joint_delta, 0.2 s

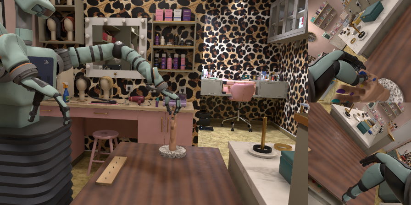R joints 13 147 -33 143 62 -14 83, 324 -366 291, 0 0 -100, 100 0 0, 81, tips 13 -10 103, 18 89 104, 3 90 105. L joints 100 52 -110 84 79 -38 72, 627 181 220, 7 -1 -100, -98 17 -7, 8, tips 12 -28 104, 21 -49 105, 6 -48 105. Torso joints 312. Base. Camera 669 -958 443, -11 98 -15, 99 12 3

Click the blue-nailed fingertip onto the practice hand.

R500500500500500500500500 L494494500498487497516492t500492498i498506498m500504499 B500500500
